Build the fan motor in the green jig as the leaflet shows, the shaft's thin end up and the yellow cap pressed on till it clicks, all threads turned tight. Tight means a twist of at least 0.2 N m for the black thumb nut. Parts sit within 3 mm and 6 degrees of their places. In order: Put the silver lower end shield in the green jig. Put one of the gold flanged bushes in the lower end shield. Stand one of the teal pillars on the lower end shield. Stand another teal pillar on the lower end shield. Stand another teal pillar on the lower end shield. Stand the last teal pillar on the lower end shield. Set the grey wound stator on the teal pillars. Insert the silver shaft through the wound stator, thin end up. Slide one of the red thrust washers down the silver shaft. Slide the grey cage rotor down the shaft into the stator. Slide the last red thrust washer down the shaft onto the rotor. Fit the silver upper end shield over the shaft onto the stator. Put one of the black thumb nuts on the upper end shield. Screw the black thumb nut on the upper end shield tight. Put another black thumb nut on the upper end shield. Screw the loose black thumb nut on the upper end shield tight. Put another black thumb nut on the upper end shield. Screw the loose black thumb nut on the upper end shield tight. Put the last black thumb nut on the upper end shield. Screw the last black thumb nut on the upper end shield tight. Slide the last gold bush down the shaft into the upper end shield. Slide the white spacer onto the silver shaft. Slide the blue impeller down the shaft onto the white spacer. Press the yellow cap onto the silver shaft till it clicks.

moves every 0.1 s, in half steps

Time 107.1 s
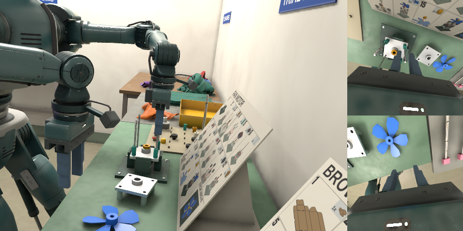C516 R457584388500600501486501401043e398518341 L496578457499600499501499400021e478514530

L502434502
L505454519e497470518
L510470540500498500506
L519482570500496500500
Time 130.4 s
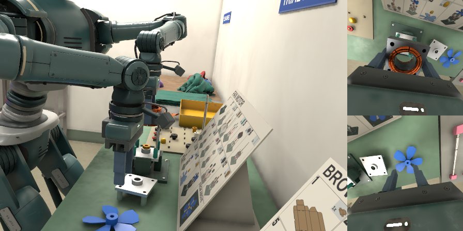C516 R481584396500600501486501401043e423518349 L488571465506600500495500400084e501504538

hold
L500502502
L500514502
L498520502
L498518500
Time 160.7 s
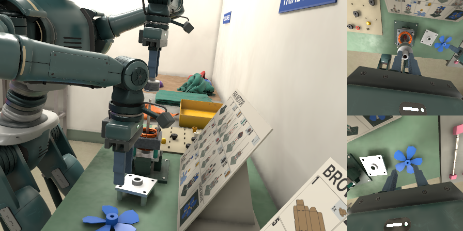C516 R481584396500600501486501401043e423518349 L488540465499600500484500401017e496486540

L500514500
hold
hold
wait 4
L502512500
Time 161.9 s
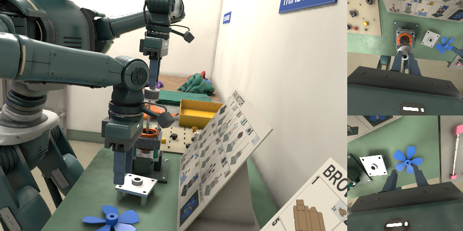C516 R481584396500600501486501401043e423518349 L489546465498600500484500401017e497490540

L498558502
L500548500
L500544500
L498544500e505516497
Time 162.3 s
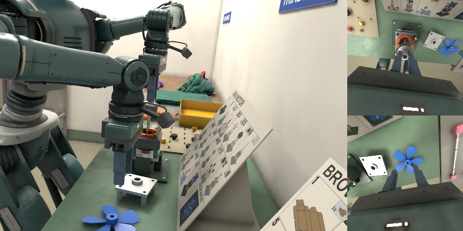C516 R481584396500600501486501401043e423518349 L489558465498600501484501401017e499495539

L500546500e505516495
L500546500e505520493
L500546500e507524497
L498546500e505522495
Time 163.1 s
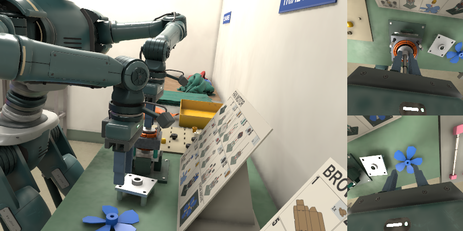C516 R481584396500600501486501401043e423518349 L488577465498600501484501401017e501504537

hold
hold
L500498500500500500510
L500498500500500500509
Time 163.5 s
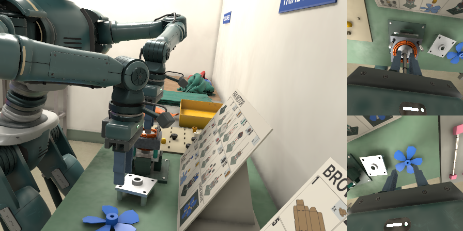C516 R481584396500600501486501401043e423518349 L488577465498600501484500401025e501504537

hold
hold
L500498500
L500480500
L500456500
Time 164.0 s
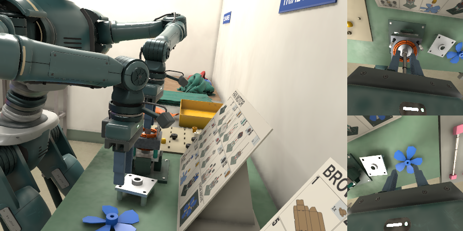C516 R481584396500600501486501401043e423518349 L488576465498600501484500401026e501503537

L500432500
L500420500
L500422500
L500434502
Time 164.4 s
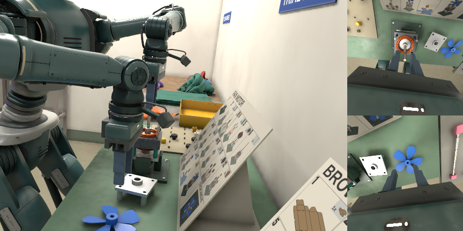C516 R481584396500600501486501401043e423518349 L488562465498600501484500401026e499496539

L502452514500494500500
L503470531500488500509e492478535
L504490561500482500500e490486561
L506506586500478500500e488498587
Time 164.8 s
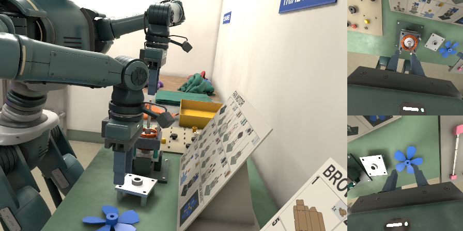C516 R481584396500600501486501401043e423518349 L489553472498600500491500400035e497492547

L506518600500474500500
L507526603500470500500
L507534603500470500500
L508540601500470500500
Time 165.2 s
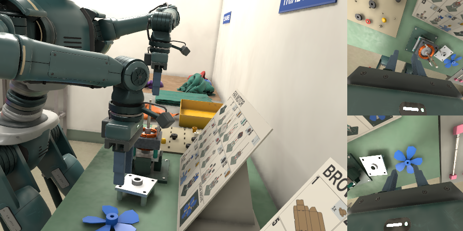C516 R481584396500600501486501401043e423518349 L490558494499600499512500401035e493496569

L506544600502472500500e456530594
L506546598502472500500e449528589
L507550594502470500500
L505556592500470500500
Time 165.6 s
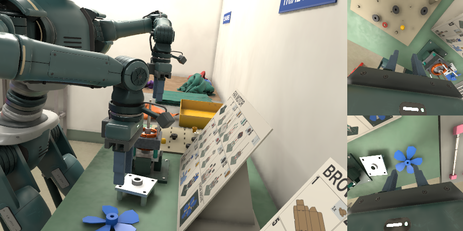C516 R481584396500600501486501401043e423518349 L492568514498600499533500406035e482503589

L506564588500472500500
L506568584502472500500
L506576576502470500500
L504582563500472498500
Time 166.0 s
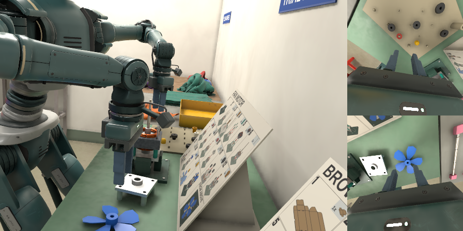C516 R481584396500600501486501401043e423518349 L493580530498600499550500414035e468512602

L503580545500476498500
L502572527502480500500e495516503
L502554511502488500500
L502534502
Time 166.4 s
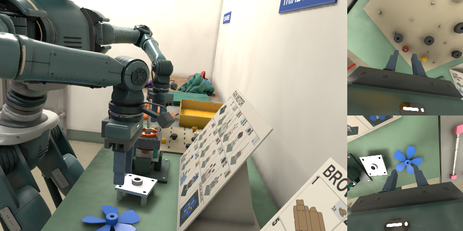C516 R481584396500600501486501401043e423518349 L493598539499600500565501424035e466517604

L500516500
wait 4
L500500500
hold
hold
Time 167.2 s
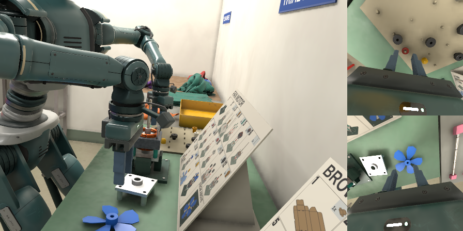C516 R481584396500600501486501401043e423518349 L493600539499600500565500424035e466518604

L500520498500498498500
L500536498
L500538498498498500500
L500530500
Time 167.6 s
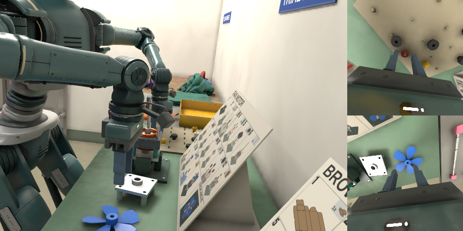C516 R481584396500600501486501401043e423518349 L493606538500600499566500425035e468520603

L498518500
hold
hold
L500498500500500500465
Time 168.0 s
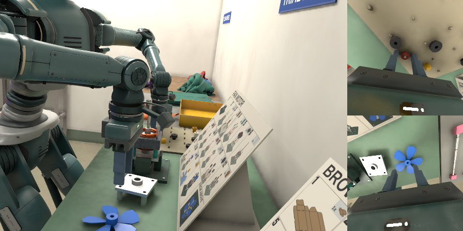C516 R481584396500600501486501401043e423518349 L493608538500600499566499425035e468520602

hold
L500500500
hold
hold
hold
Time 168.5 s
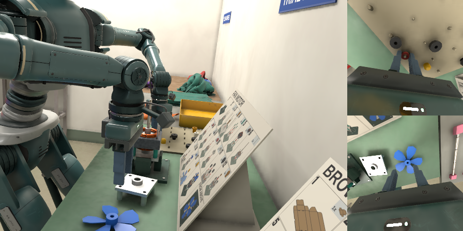C516 R481584396500600501486501401043e423518349 L493608538500600499566499425021e468520602

L500478500
L500452498
L499426484
L497410467e510466491
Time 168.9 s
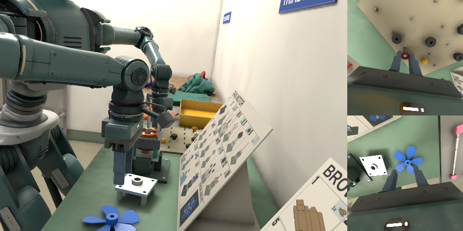C516 R481584396500600501486501401043e423518349 L493599537500600499566499425021e467518603

L498406449
L496412437
L494418426
L495424420
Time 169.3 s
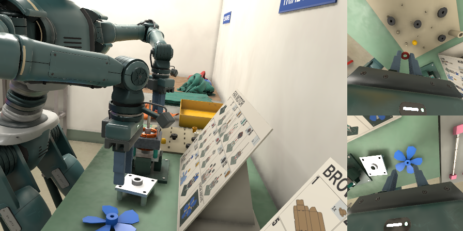C516 R481584396500600501486501401043e423518349 L492580525500600499566500425021e475510597

L494428414
L495434410e557452422
L493438408e553452415
L493440406e545454410
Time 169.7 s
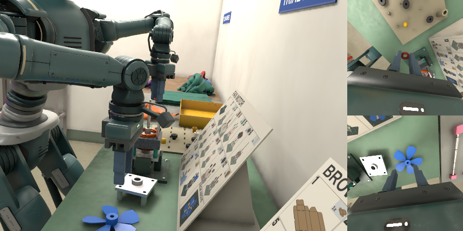C516 R481584396500600501486501401043e423518349 L491565506500600500566500425021e487500581

L494444404e538458407
L494446402e530458404
L494450402
L494454402
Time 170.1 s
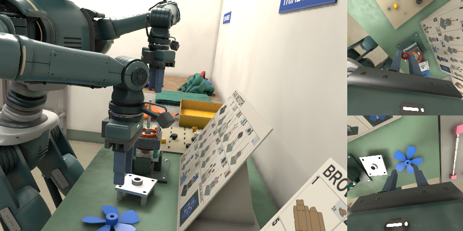C516 R481584396500600501486501401043e423518349 L490553485499600500566500425021e494491560

L493462408
L493470418
L496486439
L499500459500500500500
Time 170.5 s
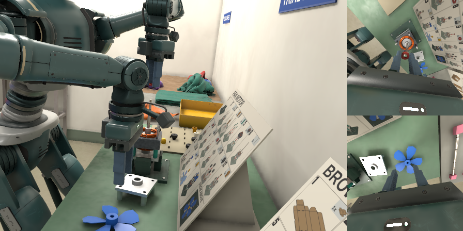C516 R481584396500600501486501401043e423518349 L488547468499600500566500425021e496488543

L501514480
L501522494
L500516500
L500506502
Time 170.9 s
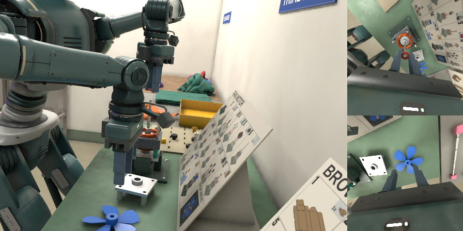C516 R481584396500600501486501401043e423518349 L488550465499600500566500425021e497489540

hold
hold
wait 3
L500514500
L500526500
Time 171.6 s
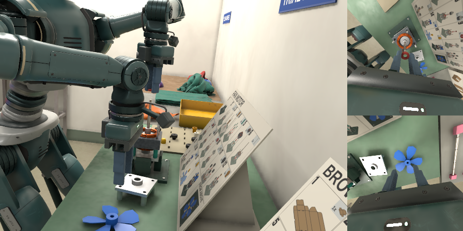C516 R481584396500600501486501401043e423518349 L488551465500600500566500425021e497490540

L500530498500502500500
L500528498
L500522500
L500516500
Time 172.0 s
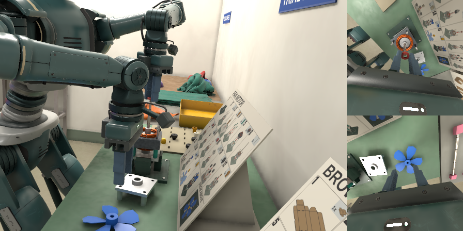C516 R481584396500600501486501401043e423518349 L488557465500600500565500424021e498492539

L500508500
Le498494500
hold
hold
